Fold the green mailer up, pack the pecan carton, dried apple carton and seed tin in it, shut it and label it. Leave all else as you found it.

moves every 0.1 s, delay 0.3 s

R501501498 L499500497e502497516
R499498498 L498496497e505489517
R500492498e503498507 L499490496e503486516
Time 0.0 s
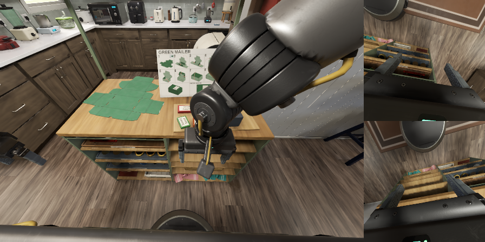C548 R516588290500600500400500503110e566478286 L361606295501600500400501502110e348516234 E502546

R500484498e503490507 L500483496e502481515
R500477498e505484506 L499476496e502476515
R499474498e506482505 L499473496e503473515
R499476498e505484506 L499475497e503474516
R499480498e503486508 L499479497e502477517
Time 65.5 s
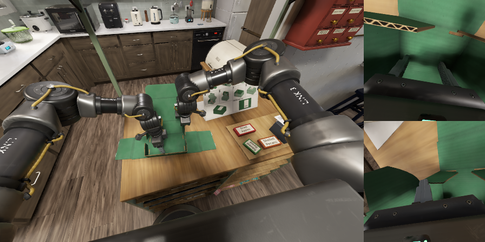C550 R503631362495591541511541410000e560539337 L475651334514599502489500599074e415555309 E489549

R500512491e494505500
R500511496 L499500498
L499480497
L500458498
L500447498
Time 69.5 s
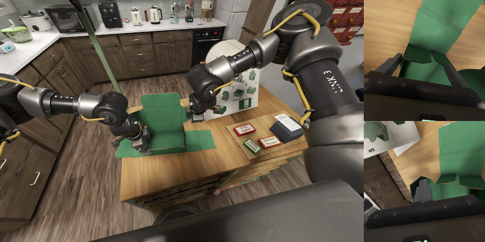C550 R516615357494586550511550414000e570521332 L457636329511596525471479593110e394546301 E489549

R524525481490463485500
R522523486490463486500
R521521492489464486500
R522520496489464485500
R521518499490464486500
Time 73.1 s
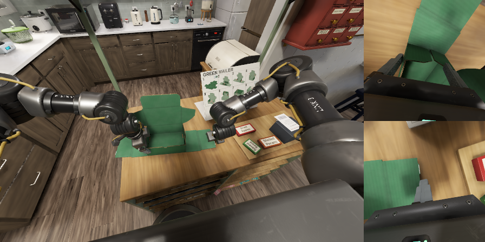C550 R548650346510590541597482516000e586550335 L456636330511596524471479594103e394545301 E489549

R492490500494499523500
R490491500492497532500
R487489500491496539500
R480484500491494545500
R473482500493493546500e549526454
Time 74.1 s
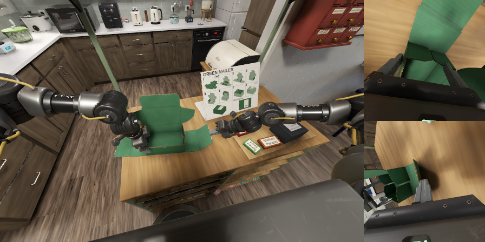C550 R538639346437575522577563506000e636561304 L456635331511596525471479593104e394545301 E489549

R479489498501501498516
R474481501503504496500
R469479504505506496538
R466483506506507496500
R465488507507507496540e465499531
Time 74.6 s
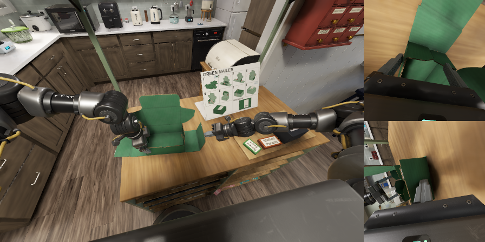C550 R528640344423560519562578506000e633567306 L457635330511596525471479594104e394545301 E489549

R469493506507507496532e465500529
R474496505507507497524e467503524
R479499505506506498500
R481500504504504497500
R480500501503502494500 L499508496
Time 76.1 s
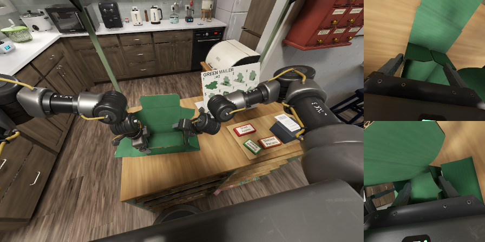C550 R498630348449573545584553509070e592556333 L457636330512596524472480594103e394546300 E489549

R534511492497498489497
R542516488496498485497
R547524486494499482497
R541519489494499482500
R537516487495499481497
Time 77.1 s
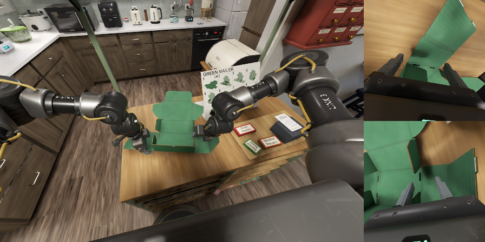C550 R525639341479591536598519511054e590544333 L457637329512597521472483594103e394547300 E489549

R501500497500500500497
hold
R500500498500501500497
hold
R500501498500500500497
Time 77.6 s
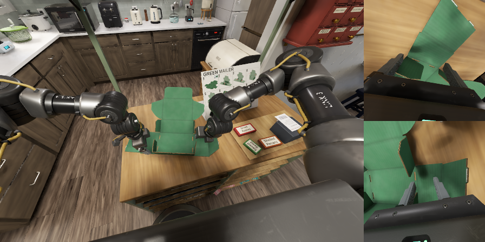C550 R527640340483592535598514511045e588543334 L457637329512597521471483594103e394547300 E489549

hold
R499501497501500499497
hold
R499501498500500500497
hold
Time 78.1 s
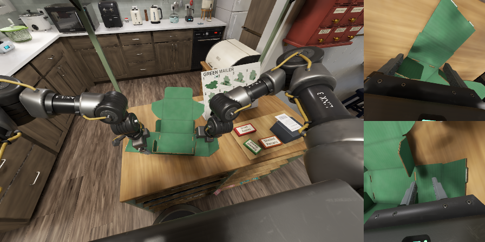C550 R527640340483592535598515510039e588543333 L457637329512597521471483594103e394547300 E489549

R501500498500500500497
hold
R500500497500500500497
hold
R499501498500500500497
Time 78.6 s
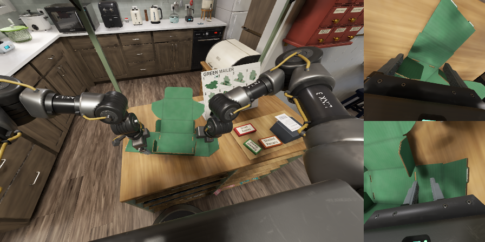C550 R527640340483592535598514510030e588543334 L457637329512597521471483594103e394547300 E489549

R500501498
R500501498500500500497
hold
R500500498500501499497
hold
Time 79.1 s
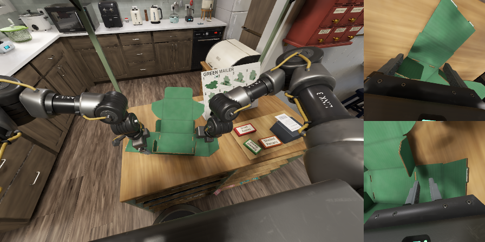C550 R527640340483592535598514511024e588543334 L457637329512597521471483594103e394547300 E489549

R499501497500500500497
R500501497
R500501498501500500497
R500500498
R500500497500500500497
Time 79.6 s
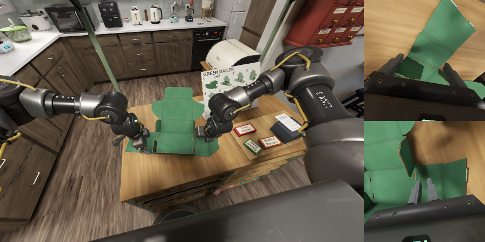C550 R527640340483592535598514510015e588543334 L457637329512597521471483594103e394547300 E489549

hold
R500501498500500500497
hold
R500500498500500500497
R499500498
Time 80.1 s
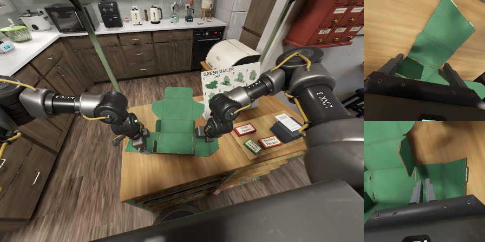C550 R527640340483592536598514510009e588543334 L457637329512597521471483594103e394547300 E489549

hold
hold
hold
hold
L501500498
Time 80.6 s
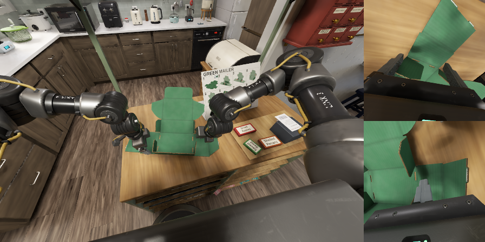C550 R527640340483592535598515511000e588543334 L457637329512597521471483594103e394547300 E489549

R500500496 L501499497
L501499496
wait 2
R501497497500501500513 L501497498
R507480491500503504500 L501479498
R514462484500506508526 L503461499499501500497
R526462479500507511500 L512460499496503501500e510473502
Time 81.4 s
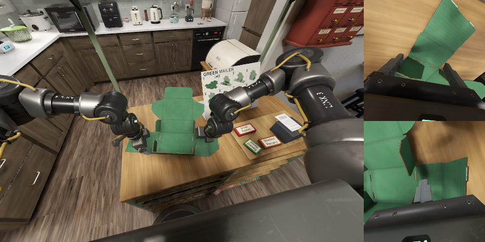C550 R527640340483592535598515511000e588543334 L457637329512597521471483594103e394546300 E489549

R534473479500507511521 L522471499493505501497e520480507
R535490485500506509500e564508467 L527487502491507500500e526492511
R531503490500505507500e555518468 L526500503491507500497
R526508491500504506497e545510469 L523506503491506500500
R512517489499502504500 L515504501494504500497
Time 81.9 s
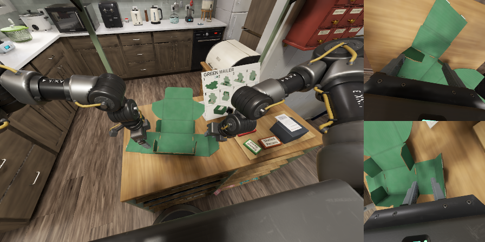C550 R537625333473589538596528501036e608536326 L461622330513598515476488596097e398535301 E489549

R495527490 L506501498
R487533496500500500497 L500501497500500500497
R486532501
R491522501500500500497 L499502499500500500497
hold
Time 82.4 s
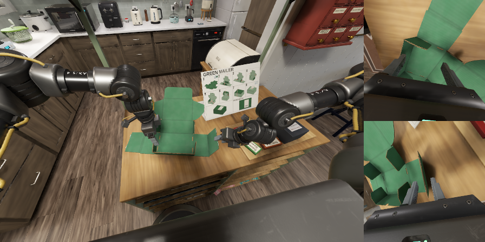C550 R546631329467586539593537495033e625544315 L470622331513599502484500599091e407535305 E489549

R501501498501500500497 L502500497500500500497
hold
R499501498500500500497 L500500498500500500497
hold
R500501499500500500497 L500501498500500500497
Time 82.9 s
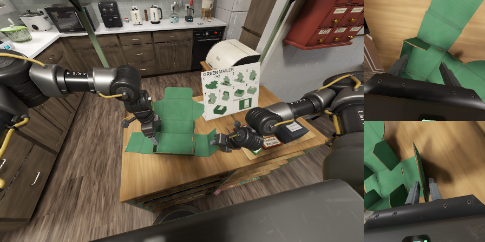C550 R543640330468586539593537495024e622552317 L470623331513599502484500599082e407535304 E489549

hold
R500500498500500500497
hold
R500501499500500500497
hold
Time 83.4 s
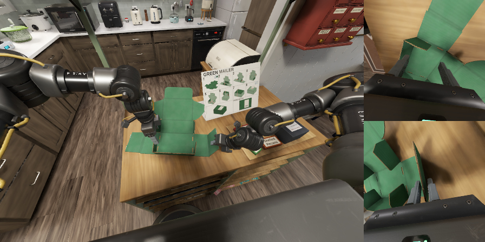C550 R543640330467586539593537496018e623552317 L470623331514599502484500599076e407535304 E489549

R500501498500500500497
hold
R500500498500500500497
hold
R500501499
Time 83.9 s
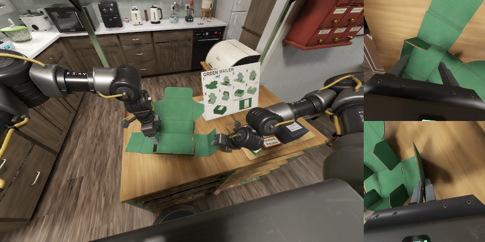C550 R543640330467586539593537495008e623552317 L470623331514599502484500599076e407535304 E489549

hold
hold
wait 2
R497501500500499499500
R494501502500497499500
R490500505500495500500
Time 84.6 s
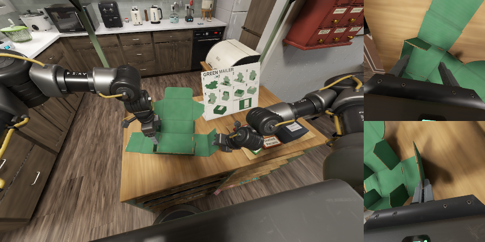C550 R543640330467586539593537496003e623553317 L470623331514599502484500599076e407535304 E489549

R486500506500494500500
R484501507501493500500
R484501507501492500500
R485501506500493500500
R486500506500494500500
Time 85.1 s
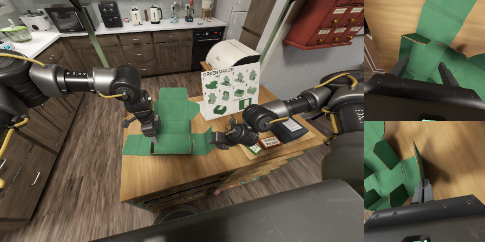C550 R538640333465586536593537503003e620552319 L470623331513599502484500599076e407535304 E489549

R490500504500495500500
R493500502500497500500 L500503498
R496500500 L500520496
L500539495
R500501499 L500548494
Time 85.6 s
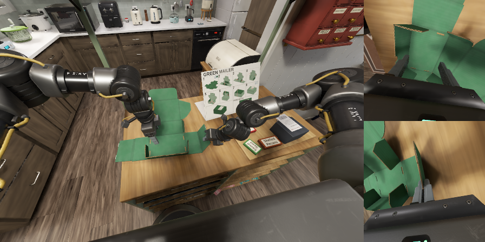C550 R531640336461586532592537513003e616552322 L470623331514599502484500599076e408535304 E489549

L500546495
L500541496
L500534497
L500523497
L500513498e505509501
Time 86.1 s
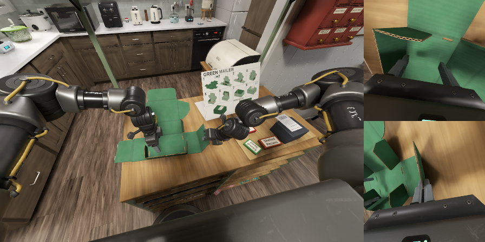C550 R531640337461586532592537514003e615552322 L470643329513599501485501599076e408549306 E489549

L501508498
L500510498
L500511498
hold
R500502499500499500500
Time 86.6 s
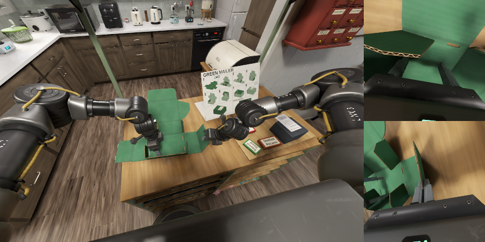C550 R531641337461586532592537514003e615552323 L470651330513599502485500599076e409556307 E489549

hold
hold
R498496499500500497500
R496490498501499494500
R493484498501499491500
R490482497502499489500
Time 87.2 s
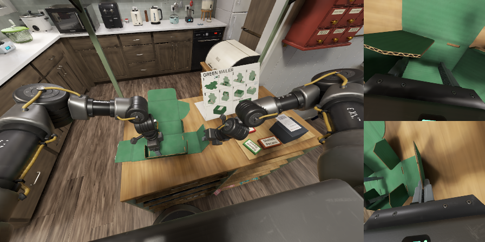C550 R531641337460586532592537514003e616553323 L470651330513599502485500599076e409556307 E489549

R486480497502499487500
R483479496502499487500e432459514
R480479496502499487500
R477481495502499488500
R475483495502499490500
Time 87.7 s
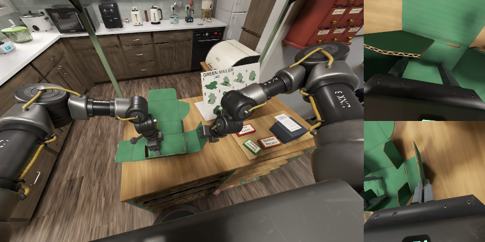C550 R527632337476591534597520515003e593537332 L470651330513599502485500599076e409556307 E489549

R474486495502499491500
R474490495502499493500
R473493494502499494500
R476497495502499495500
R479499495501499497500
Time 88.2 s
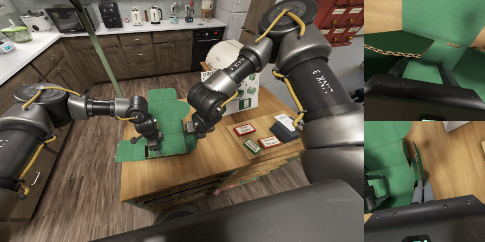C550 R516622335496593537599498515003e558519331 L470651330513599502485500599076e409556307 E489549

R486501496501498499500
R494502497500498500500
R507504499
R518506501
R525510502500499500500
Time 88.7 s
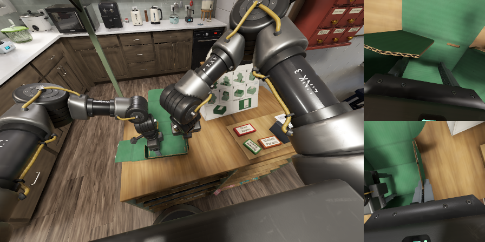C550 R506619333505592539598488515003e541516327 L470651330513599502485500599076e410556307 E489549

R527514503500499499500e526513510
R523518502500499498500
R519519502500499497523
R511513501500499497500
hold
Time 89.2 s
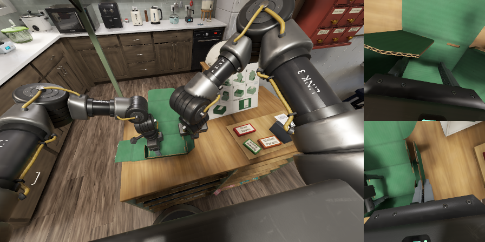C550 R515622335506592539598487515003e547518330 L470651330513599502485500599076e409556307 E489549

R500502499
hold
hold
R499498499500500500503
R496478498
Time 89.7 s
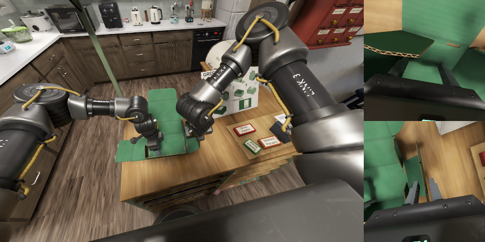C550 R520627336509591540597484516026e549522331 L470651330513599502485500599076e409556307 E489549

R492459499500502501497
R490463505498512504500
R490480513497524508500
R490495519496531510500e513505504
R490503521496533511497e508512506
